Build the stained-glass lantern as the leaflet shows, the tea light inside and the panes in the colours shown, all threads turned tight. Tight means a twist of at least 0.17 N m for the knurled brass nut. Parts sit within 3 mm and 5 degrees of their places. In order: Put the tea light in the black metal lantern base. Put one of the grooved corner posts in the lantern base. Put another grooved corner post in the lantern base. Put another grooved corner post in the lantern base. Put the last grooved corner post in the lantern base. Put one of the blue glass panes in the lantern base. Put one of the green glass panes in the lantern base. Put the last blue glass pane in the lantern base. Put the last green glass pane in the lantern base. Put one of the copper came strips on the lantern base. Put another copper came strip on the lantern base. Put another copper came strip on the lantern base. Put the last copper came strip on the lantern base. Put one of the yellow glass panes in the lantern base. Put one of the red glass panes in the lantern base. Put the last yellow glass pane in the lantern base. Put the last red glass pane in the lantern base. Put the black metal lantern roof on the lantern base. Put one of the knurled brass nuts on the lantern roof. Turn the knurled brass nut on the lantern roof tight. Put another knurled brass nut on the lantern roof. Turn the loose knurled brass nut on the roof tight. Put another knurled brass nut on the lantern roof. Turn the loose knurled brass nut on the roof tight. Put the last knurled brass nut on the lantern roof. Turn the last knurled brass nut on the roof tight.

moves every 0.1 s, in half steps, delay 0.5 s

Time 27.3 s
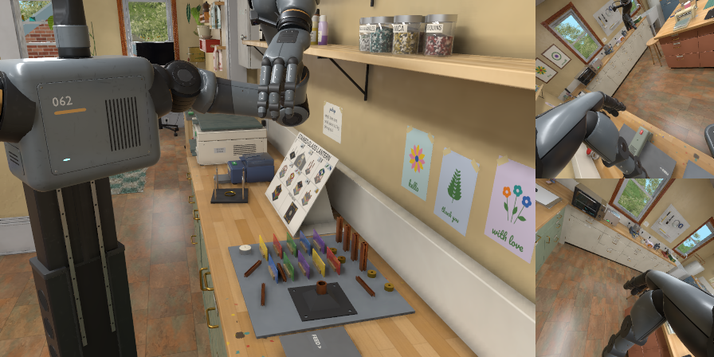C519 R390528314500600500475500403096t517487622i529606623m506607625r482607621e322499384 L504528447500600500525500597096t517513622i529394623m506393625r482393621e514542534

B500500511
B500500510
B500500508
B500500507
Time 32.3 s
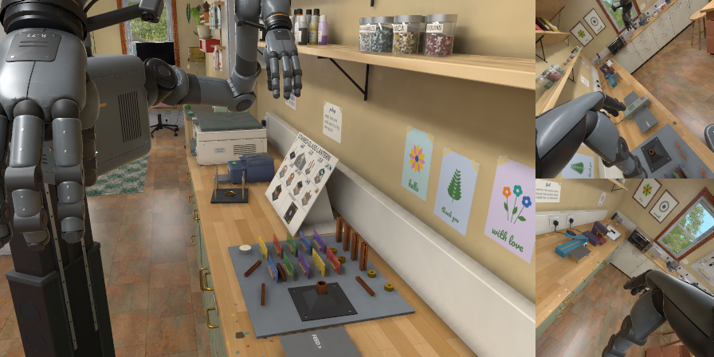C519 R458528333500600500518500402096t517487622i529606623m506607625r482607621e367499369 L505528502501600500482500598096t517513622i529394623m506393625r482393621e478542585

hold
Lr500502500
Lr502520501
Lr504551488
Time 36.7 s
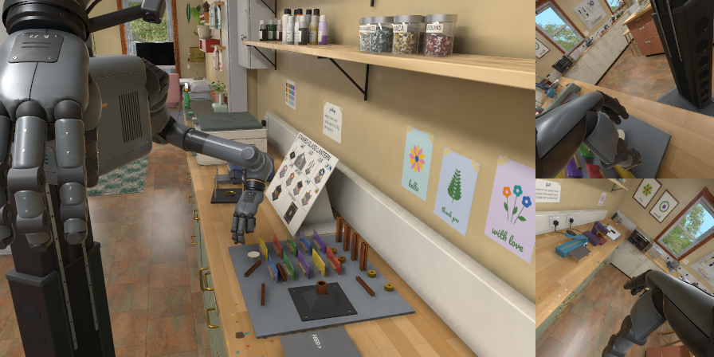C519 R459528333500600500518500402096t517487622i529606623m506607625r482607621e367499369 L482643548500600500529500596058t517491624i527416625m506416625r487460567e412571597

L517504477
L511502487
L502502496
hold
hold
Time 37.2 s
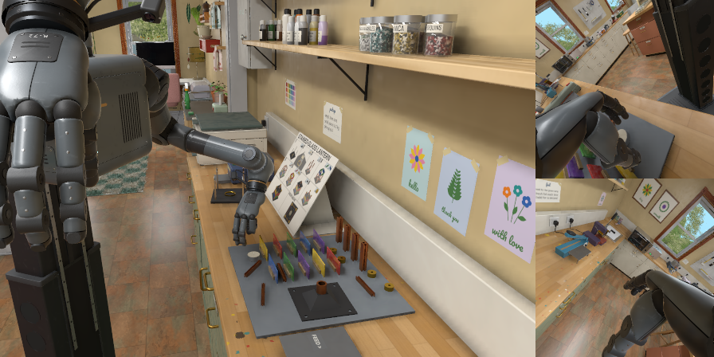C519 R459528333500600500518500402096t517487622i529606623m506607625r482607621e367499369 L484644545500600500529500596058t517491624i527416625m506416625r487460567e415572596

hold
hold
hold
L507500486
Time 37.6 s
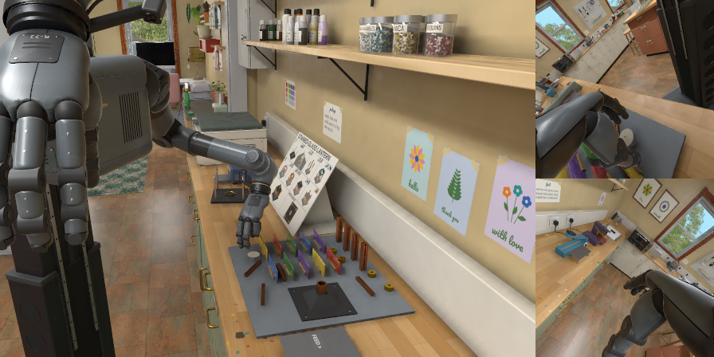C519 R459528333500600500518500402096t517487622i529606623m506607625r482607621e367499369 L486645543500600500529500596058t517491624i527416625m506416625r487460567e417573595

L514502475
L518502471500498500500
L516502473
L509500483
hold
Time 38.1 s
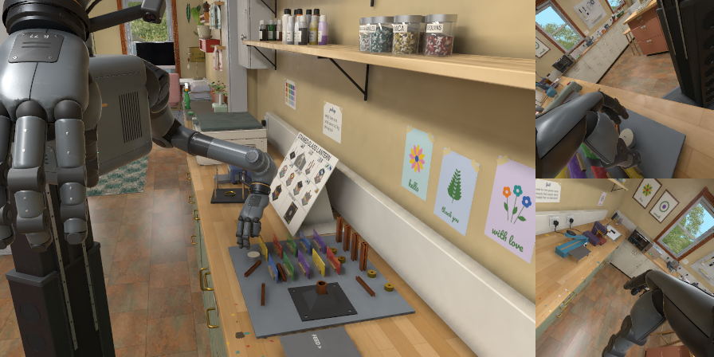C519 R459528333500600500518500402096t517487622i529606623m506607625r482607621e367499369 L486645543500600500529500596058t517491624i527416625m506416625r487460567e417574595

hold
hold
hold
hold
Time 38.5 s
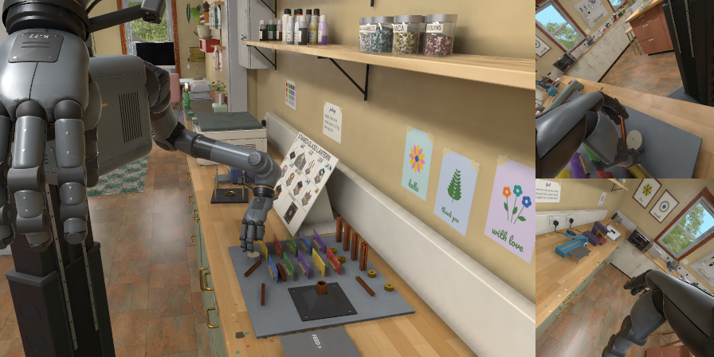C519 R459528333500600500518500402096t517487622i529606623m506607625r482607621e367499369 L489645537500600500529500596058t517491624i527416625m506416625r487460567e421576593

hold
L500510500
L500522500
L500534502
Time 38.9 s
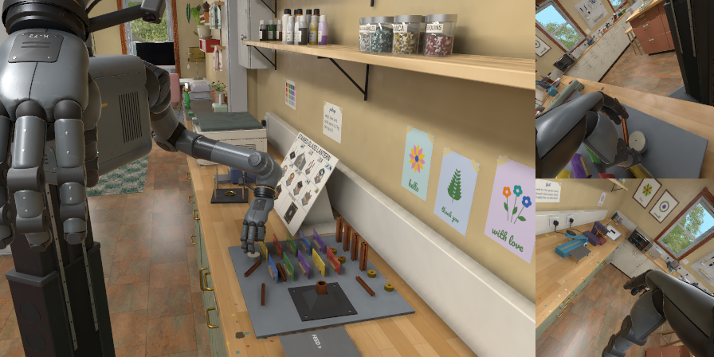C519 R459528333500600500518500402096t517487622i529606623m506607625r482607621e367499369 L489645536500600500529500596058t517491624i527416625m506416625r487460567e421576593

L500540502
L500536500
L500526500
L500520500
L500514500
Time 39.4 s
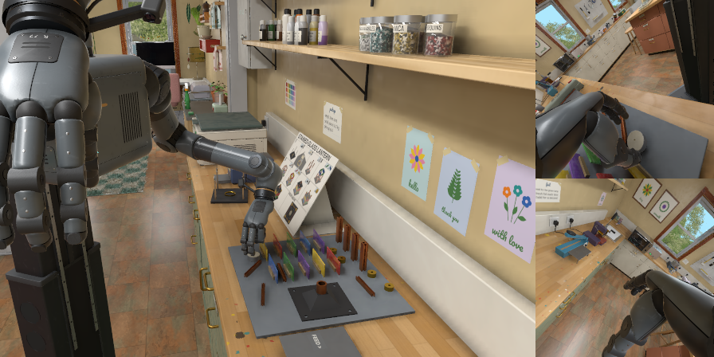C519 R459528333500600500518500402096t517487622i529606623m506607625r482607621e367499369 L489648536500600500529500596058t517491624i527416625m506416625r487460567e422577592

L500510502
hold
Lt499499499
hold
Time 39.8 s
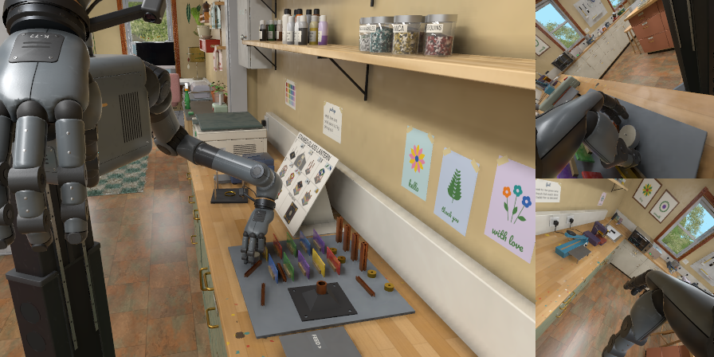C519 R459528333500600500518500402096t517487622i529606623m506607625r482607621e367499369 L489655537500600500529500596058t517491624i527416625m506416625r487460567e422579590

Lt499498500i500503500m500502501
L499502508t499494500i500505500m500505500
L499496512
L501494510t500495500i500505500m500505500
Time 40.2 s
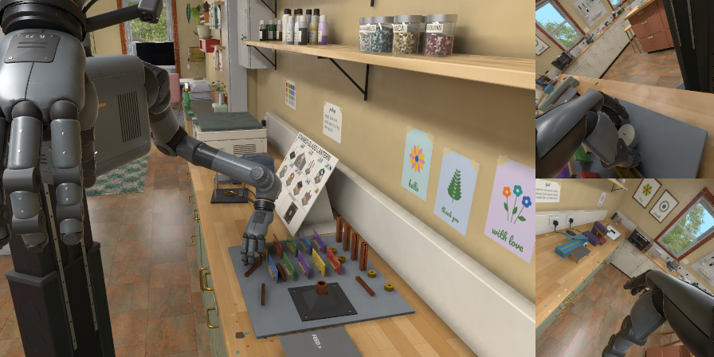C519 R458528333500600500518500402096t517487622i529606623m506607625r482607621e367499369 L489655536500600500529500596059t517491624i527416625m506416624r487460567e422579590

Lt500496500i500505500m500505500
Lt500496500i500505500m500505500
Lt500496500i500505500m500505500
Lt500496500i500505500m500505500
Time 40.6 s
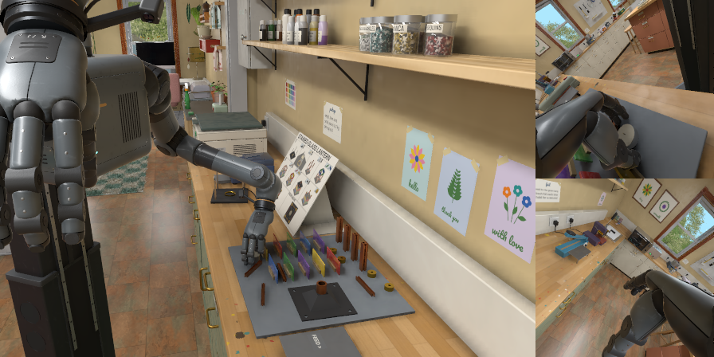C519 R458528333500600500518500402096t517487622i529606623m506607625r482607621e367499369 L489655537500600500529500596053t516488623i527419625m506418624r487460567e422579591

Lt500496500i500505500m500505500
Lt500496500i500505500m500505500
Lt500496500i500505500m500505500
Lt500499500i500501500m500501500
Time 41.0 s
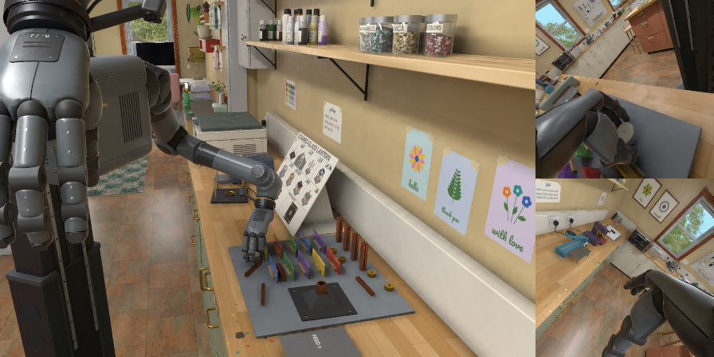C519 R459528333500600500518500402096t517487622i529606623m506607625r482607621e367499369 L489654538500600500529500596042t516483623i526425625m506425624r487460567e422578591

Lt501493499i500503499m500502499r500500498
Lt501486497i500505498m500504498r500500497
Lt501484497i499507498m500506498r500500497
Lr500500497
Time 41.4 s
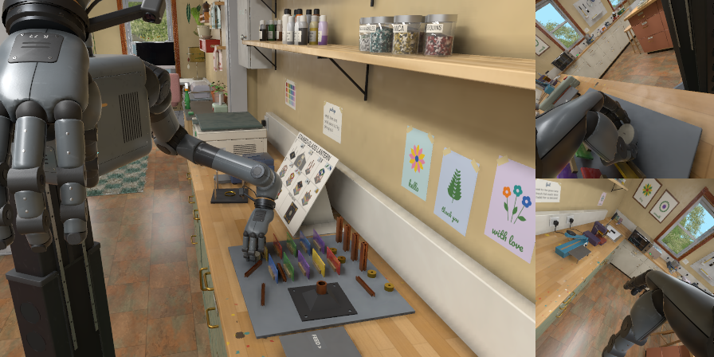C519 R459528333500600500518500402096t517487622i529606623m506607625r482607621e367499369 L489654538500600500529500596033t517480624i526431625m506430625r487460567e422578591

L500498500t502485497i499509498m500508498r500500497
L498486500r500500497
L500472502r500500497
L502452506500498500500e491490509
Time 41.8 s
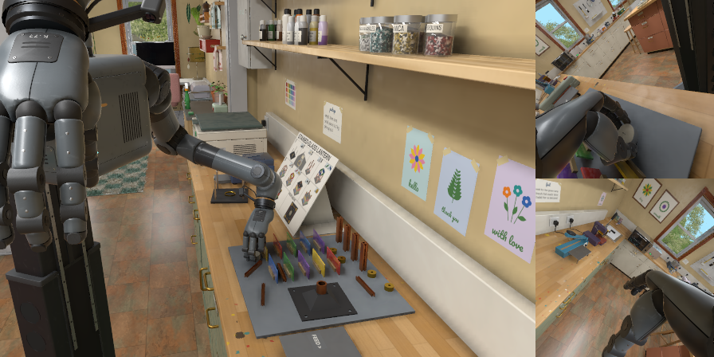C519 R459528333500600500518500402096t517487622i529606623m506607625r482607621e367499369 L489654538500600500529500596031t516478623i526431624m506430624r487460564e422578591

L509440517500494500500r500499497
L519444543500484500500
L530452570500472500500
L534456594500462500500t501485497r500499499
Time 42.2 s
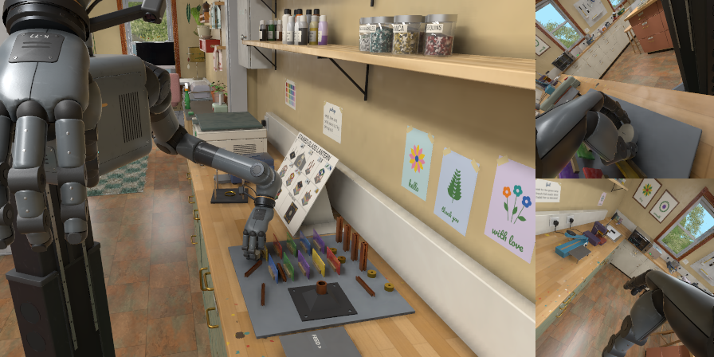C519 R459528333500600500518500402096t517487622i529606623m506607625r482607621e367499369 L489652538500600500529500596031t517478623i525431624m506431624r487460561e421577592

L535454610500456500500
L529456618500454500500
L522458622500454500500
L514462625500452500500
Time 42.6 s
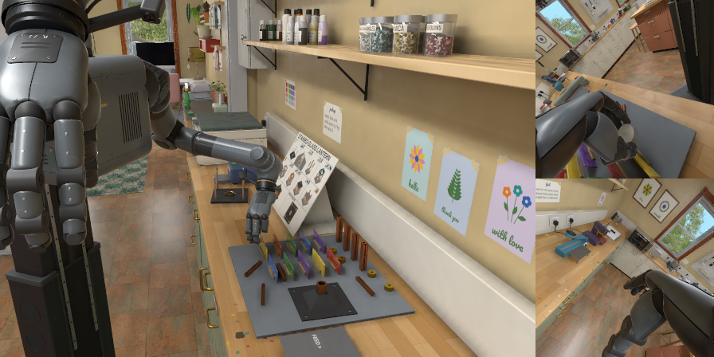C519 R459528333500600500518500402096t517487622i529606623m506607625r482607621e367499369 L493640547500600500517500599031t517478623i525431624m506431624r487459558e418573595

L508468625500452500500
L500474626502452500500
L492478628502452500500
L482482627502452500500
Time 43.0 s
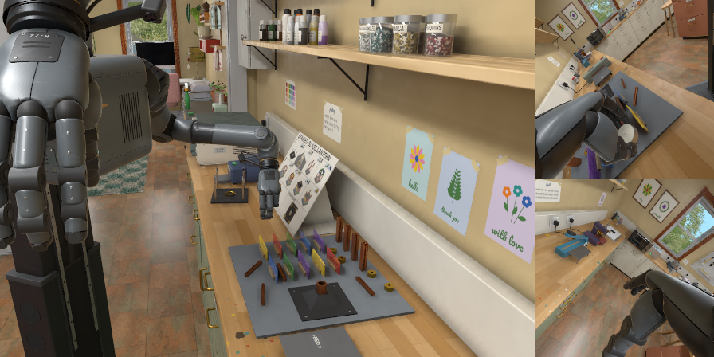C519 R459528333500600500518500402096t517487622i529606623m506607625r482607621e367499369 L500629575500600499479501598031t517478623i525431624m506431624r487458557e412569598

L474486627502452500500
L466490626500450500500
L458494622500450500500
L450498621502450500500
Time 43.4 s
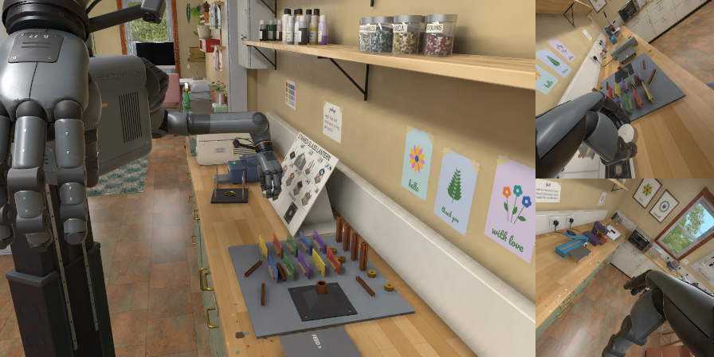C519 R459528333500600500518500402096t517487622i529606623m506607625r482607621e367499369 L499624599500600499449501586031t517478623i525432624m506431624r487458557e406566599

L443500617502452500500
L435504614502452500500
L429506610502452500500
L425508601502454500500
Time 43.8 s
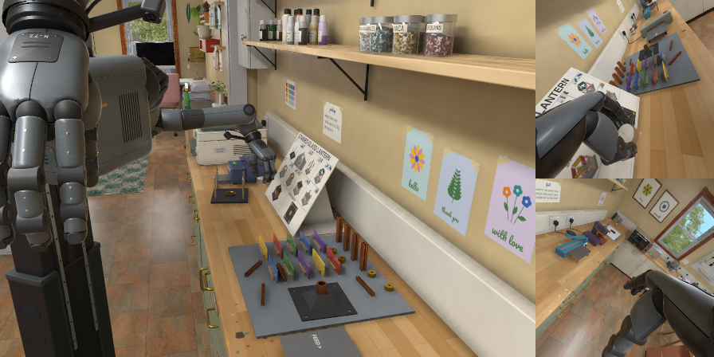C519 R459528333500600500518500402096t517487622i529606623m506607625r482607621e367499369 L492622626500600499422501562031t517478623i525432624m506431624r487458557e401565598

L424510591502456500500e482490499
L431510574502462500500
L444508557502472500500
L462506538502482500500
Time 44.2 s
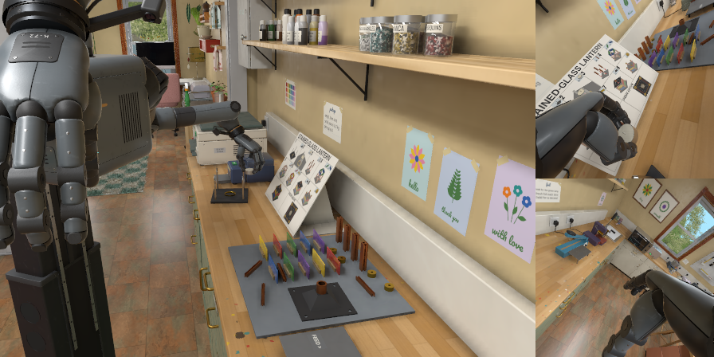C519 R459528333500600500518500402096t517487622i529606623m506607625r482607621e367499369 L479623651500600499405500530031t517478623i525432624m506431624r487458557e397564598

L479504523500488502500
L489502509
hold
L500500500502500500500
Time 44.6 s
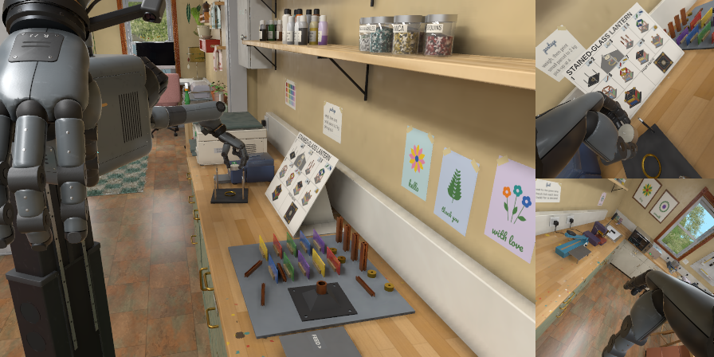C519 R459528333500600500518500402096t517487622i529606623m506607625r482607621e367499369 L464625667501600500400501503031t517478623i525432624m506431624r487458557e394562597

hold
hold
hold
hold
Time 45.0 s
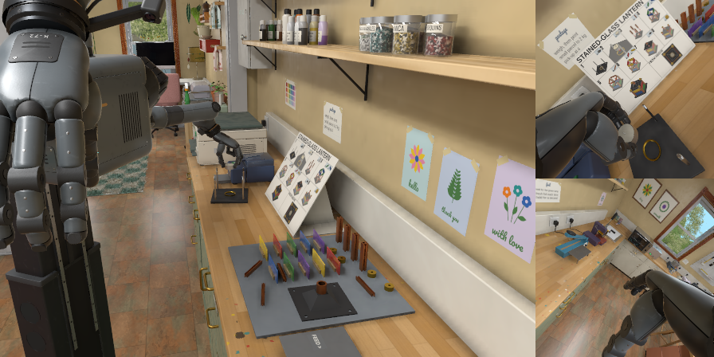C519 R459528333500600500518500402096t517487622i529606623m506607625r482607621e367499369 L461625670500600499400500498031t517478623i525432624m506431624r487458557e394562597

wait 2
L500508500
L500522500
L500542500
L498560500
L498568502
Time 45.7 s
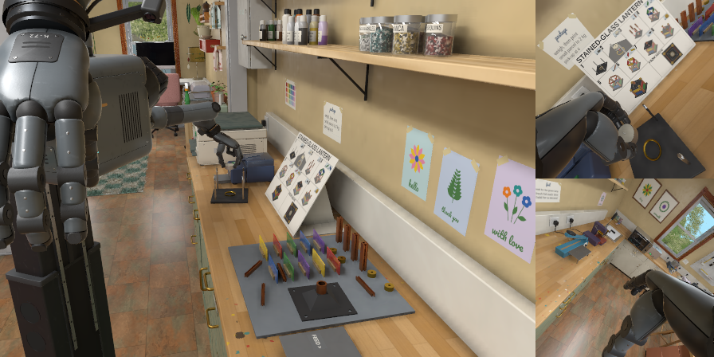C519 R459528333500600500518500402096t517487622i529606623m506607625r482607621e367499369 L461625670500600500400500498031t517478623i525432624m506431624r487458557e394562597

L498566502
L500550500502498500500
L500530500
L498512500
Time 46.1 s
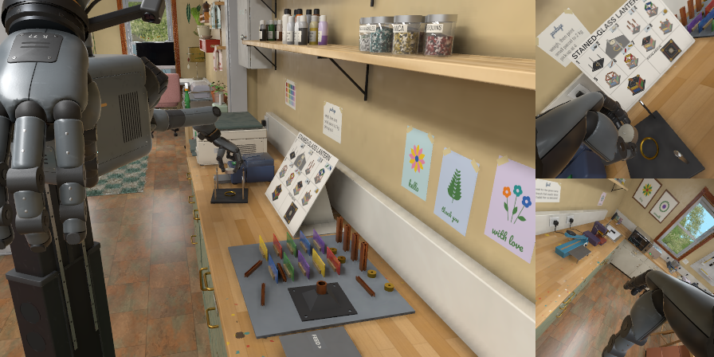C519 R459528333500600500518500402096t517487622i529606623m506607625r482607621e367499369 L461634670500600500400500498031t517478623i525432624m506431624r487458557e397565597

hold
hold
L500500500t500484496i500508498m500508497r500499499
L500504500
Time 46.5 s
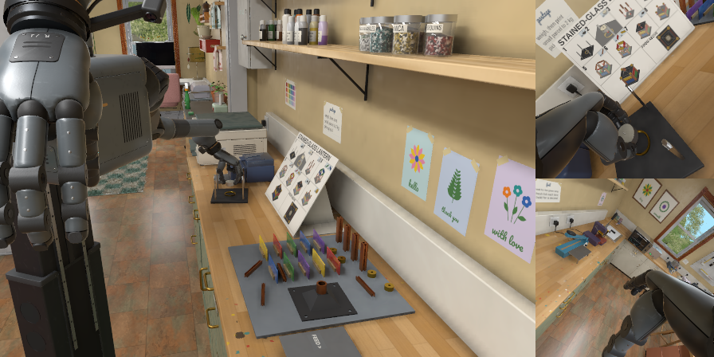C519 R459528333500600500518500402096t517487622i529606623m506607625r482607621e367499369 L461645670500600500400500497031t517478623i525432624m506431624r487458557e403569596

L500514500
L500524500
L502530500
L500530502
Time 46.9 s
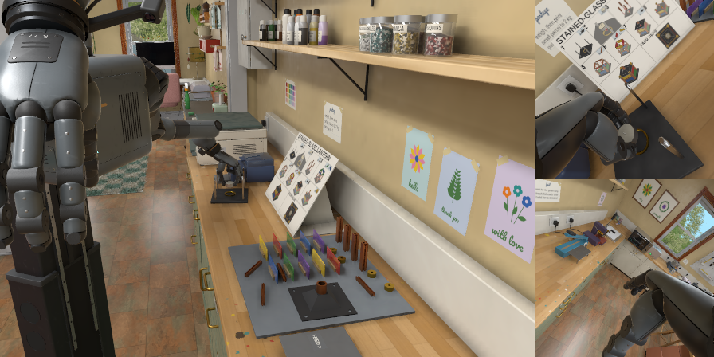C519 R459528333500600500518500402096t517487622i529606623m506607625r482607621e367499369 L461645670500600501400500497031t516478623i525432624m506431624r486458557e403569596

L500524502
L500518500
hold
L500502500
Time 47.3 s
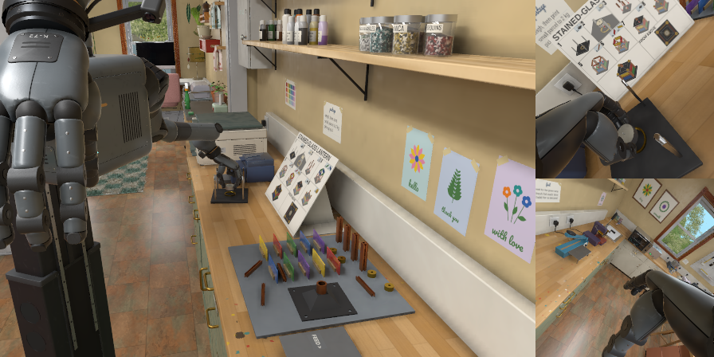C519 R459528333500600500518500402096t517487622i529606623m506607625r482607621e367499369 L461650670500600500400500497031t516478623i525432624m506431624r486457556e406570596

hold
Lt502484497i500507499
hold
hold
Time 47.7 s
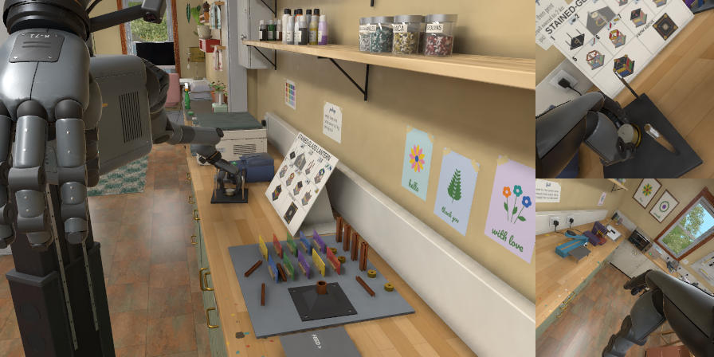C519 R459528333500600500518500402096t517487622i529606623m506607625r482607621e367499369 L461654670500600500400500497031t516478623i525432624m506431624r486457556e409571596

L500504500
L500506502
hold
hold
hold
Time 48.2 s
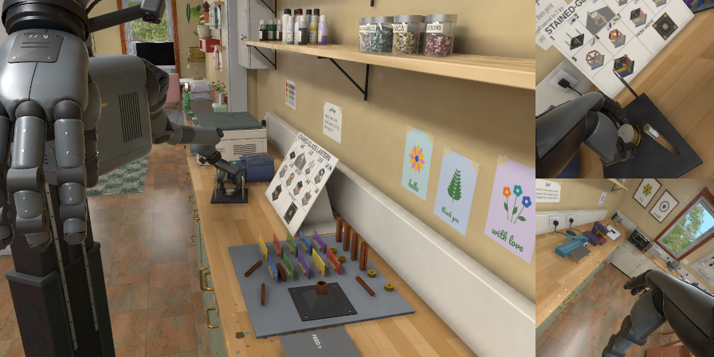C519 R459528333500600500518500402096t517487622i529606623m506607625r482607621e367499369 L461654670500600500400500497031t516478623i525432625m506431624r486457556e410571596

Lt501488498i500505499m500505499
Lt500496500i500502500m500502500
Lt500501500i500499500m500499500
Lt500501500i500498500
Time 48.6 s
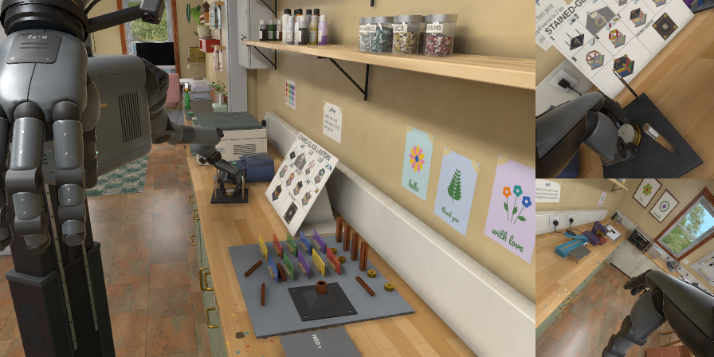C519 R459528333500600500518500402096t517487622i529606623m506607625r482607621e367499369 L461654670500600501400500497031t516479623i525432625m506431624r486457556e410570597

Lt500501500i500498500m500497500
Lt500502500i500497500
Lt500505500i501492500m500493501r500501502
Lt500511499i501485499m500485501r500501505
Lt500508500i501488500m500482502r500501505
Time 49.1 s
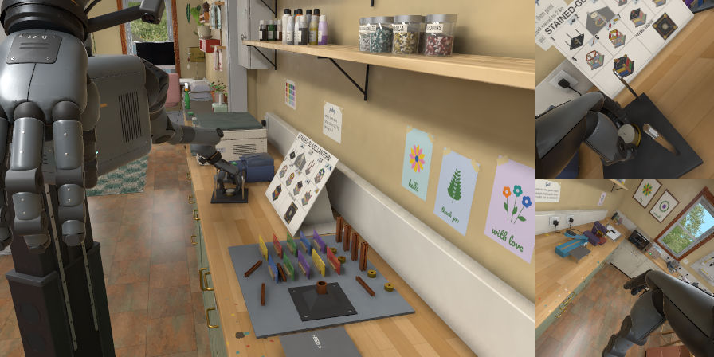C519 R459528333500600500518500402096t517487622i529606623m506607625r482607621e367499369 L461654670500600501400500497033t516481624i526431625m506431623r486457556e410570597

Lt500504500i501494500m500488501r500501505
Li500500501m500499500r500501505
Li500501500m500503500r500501504
Li500501500r500501503
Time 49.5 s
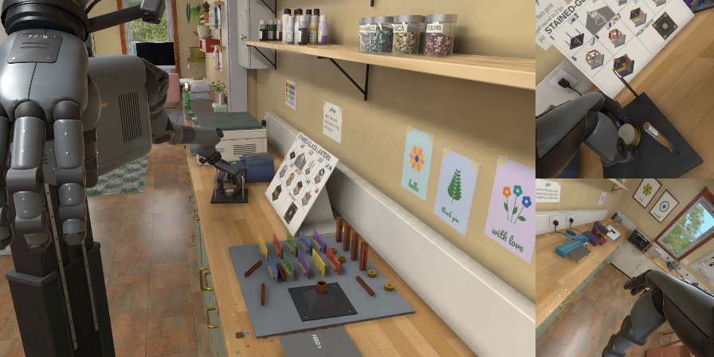C519 R459528333500600500518500402096t517487622i529606623m506607625r482607621e367499369 L461654670500600501400500497041t516484624i526425625m506429623r486458557e410570597

hold
hold
L500500500r500500501
hold
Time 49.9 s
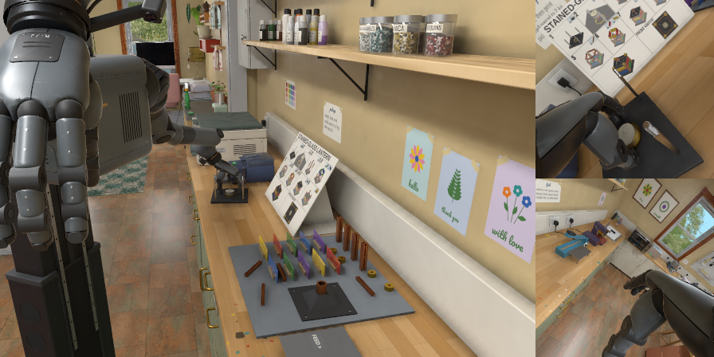C519 R459528333500600500518500402096t517487622i529606623m506607625r482607621e367499369 L461655670500600500400500497058t516490624i527417625m506415624r487459565e411571597

L498498500
L500486498
L500472498
L500446500
L498422500
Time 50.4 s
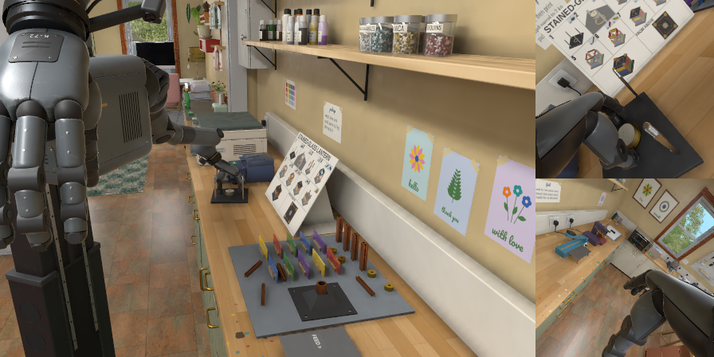C519 R459528333500600500518500402096t517487622i529606623m506607625r482607621e367499369 L461655670500600500400500497057t516490624i527417625m506417625r487460567e410571597

L498408498
L502406494t501497500i500502500m500503500e450466505
L511420485498490498500t501492500i499508500m500508500
L524440469498478498500t500488500i499512500m500512500
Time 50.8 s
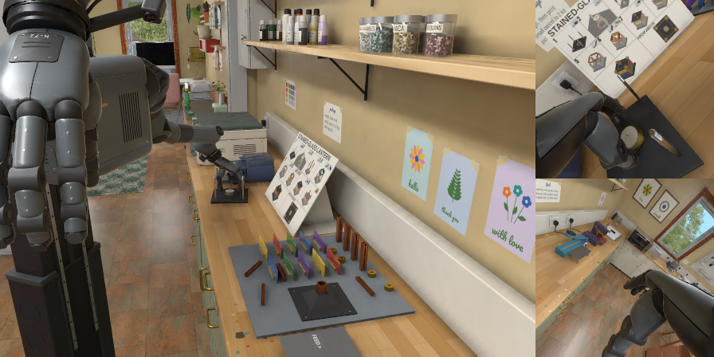C519 R459528333500600500518500402096t517487622i529606623m506607625r482607621e367499369 L461646671500600501400500497057t516490624i527417625m506417625r487460567e405570596

L537462446500464496500t500493500i499507500m500507500
L549478423501450492500t500496499i500502499m500502499r500500499
L556486399501442490500t500501500i500503500m500502500r500500499e453550425
L561486386501438488500t500497500m500503500r500501500e478580406
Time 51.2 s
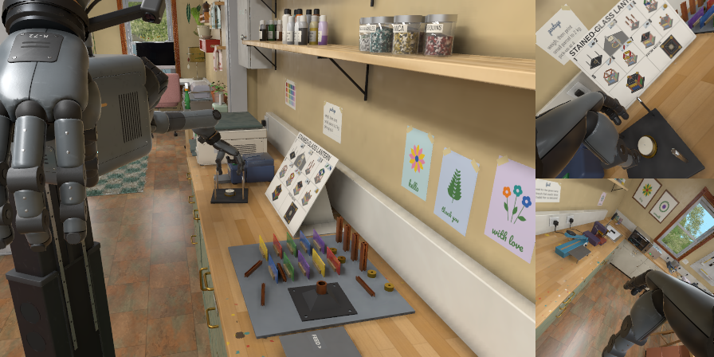C519 R459528333500600500518500402096t517487622i529606623m506607625r482607621e367499369 L462629669500600501400500494051t517487624i527420625m506420625r487460567e393564596

L564488380499436486500r500500501e507596394
L560490382499438488500t500494499i500502499m500502499r500500499e524586399
L560494382497440490500t500499500i500501500m500501500r500499500e525560423
L560498380495440490500t500497500i500502500m500502500e523536455
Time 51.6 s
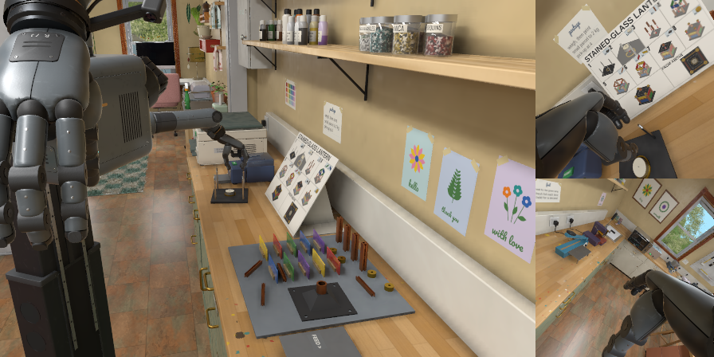C519 R459528333500600500518500402096t517487622i529606623m506607625r482607621e367499369 L471623654504600502408504461036t517480623i526427624m506427624r487460566e381568585

L560502382495442490500t501493499i500504500m500504500r500500498e529526482
L559502384495442488500t500501500i500499500m500499500r500500501e544524501
L565504384493442488500r500500501e567526516
L569508388491442489500e594538496
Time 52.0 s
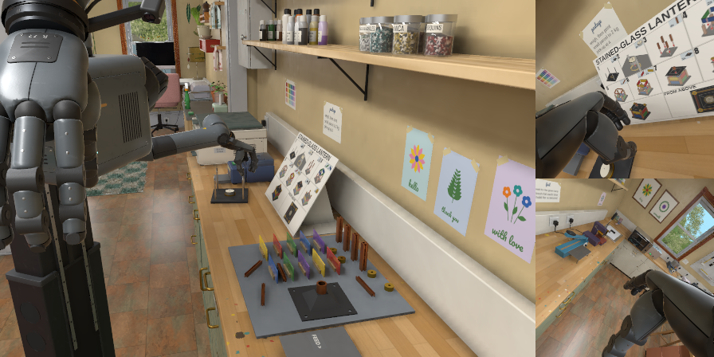C519 R459528333500600500518500402096t517487622i529606623m506607625r482607621e367499369 L484620629512599505435511424029t517476623i526431624m506430624r487460566e384585565

L577512393491442489500e620544480
L585514395489440487500e635542460
L590514404489440487500e644534439
L598516412487440487500e649520419
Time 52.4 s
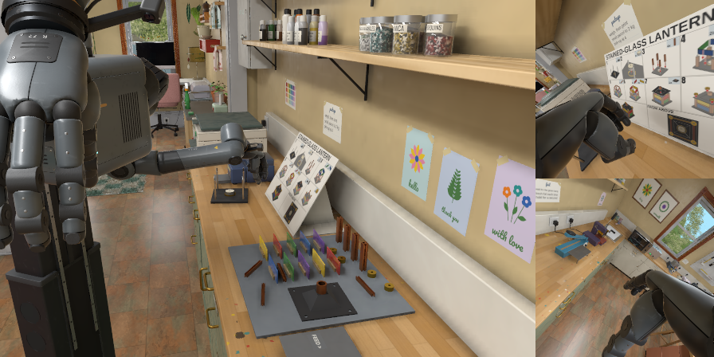C519 R458528333500600500518500402096t517487622i529606623m506607625r482607621e367499369 L497619603519598507475512404028t517475623i526431625m506431624r487460567e393590564

L605518426487442487500e649502419
L612520439487442485500e647482425
L615520455485446485500e640464439
L612520471485450485500e631448452
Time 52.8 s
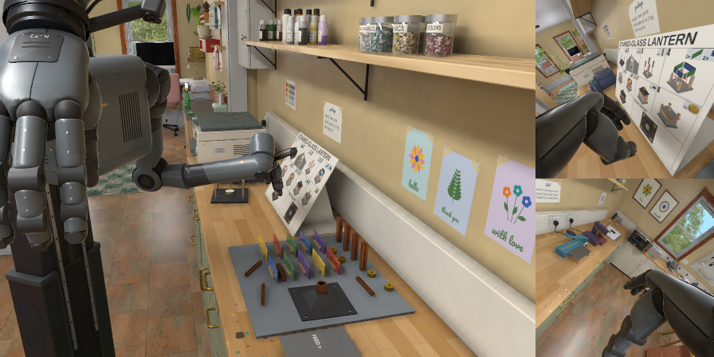C519 R459528333500600500518500402096t517487622i529606623m506607625r482607621e367499369 L514621581526596510519505402031t517477623i526430625m506430624r487459567e420599555

L597518484489460487500
L578514495491468489500
L554510499492480494500
L532504502494488496500
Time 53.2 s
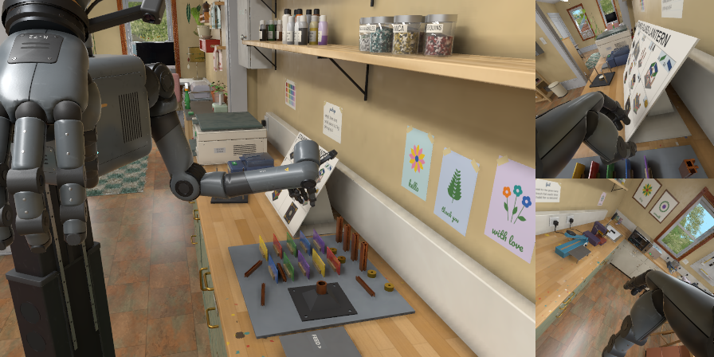C519 R459528333500600500518500402096t517487622i529606623m506607625r482607621e367499369 L538625568531594512558491419031t517477623i526430625m506430624r487459567e451596539

L512502503
L502500502
hold
L500500500
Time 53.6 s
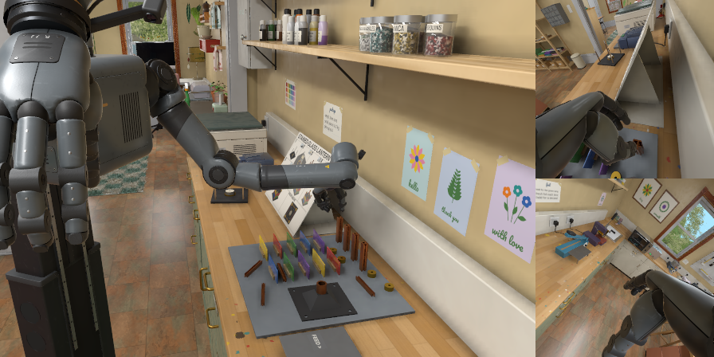C519 R459528333500600500518500402096t517487622i529606623m506607625r482607621e367499369 L556629565534593513575482437031t517477623i526430625m506430624r487459567e470584534

hold
hold
hold
L500512498
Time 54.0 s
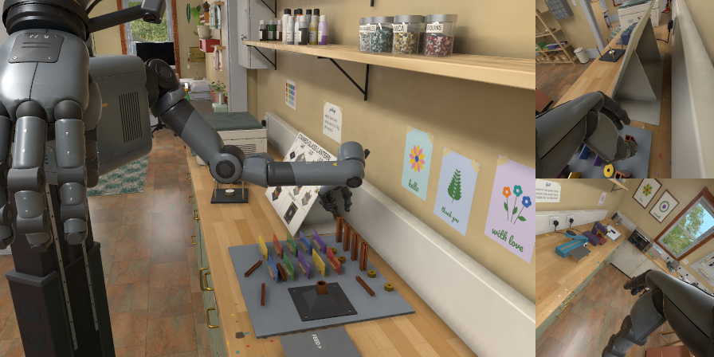C519 R459528333500600500518500402096t517487622i529606623m506607625r482607621e367499369 L557629565535593513576480438031t517477623i526430625m506430624r487459567e472583534

L500528496
L500542496
L500546498
L498542498
L500532500
L500518500
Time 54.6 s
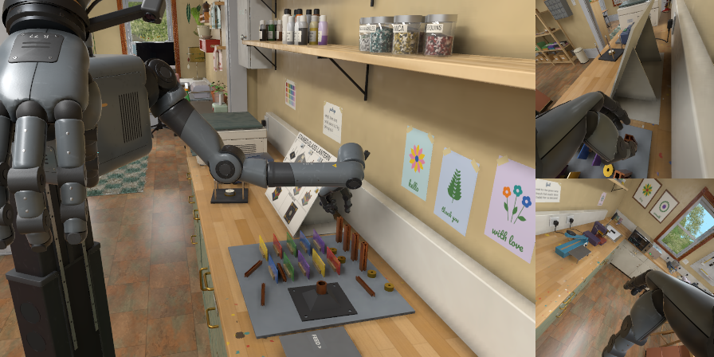C519 R459528333500600500518500402096t517487622i529606623m506607625r482607621e367499369 L558633565535593513576480438031t517477623i526430625m506430624r487459567e472583534

hold
hold
hold
Lt500495500i500505500m500504500
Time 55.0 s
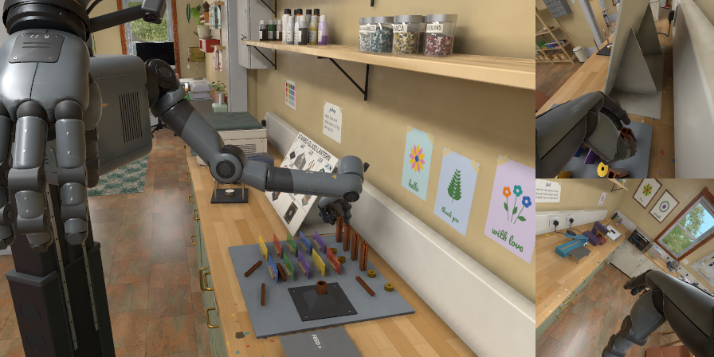C519 R459528333500600500518500402096t517487622i529606623m506607625r482607621e367499369 L558641564535593513576480438031t517477623i526430625m506430624r487459567e473583533

hold
Li500505500m500504500
Lt500497500i500505500m500504500
Lt500497500i500505500m500504500
Li499505500m500504500
